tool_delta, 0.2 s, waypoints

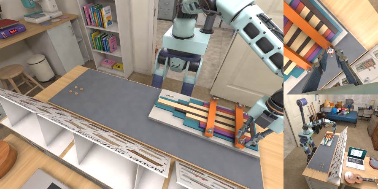R 400 503 264, 0 100 0, 55 0 -83, 25. Base. Camera 610, -1 71 71, 100 1 0

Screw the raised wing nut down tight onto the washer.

R499500513499500502500 B500500500
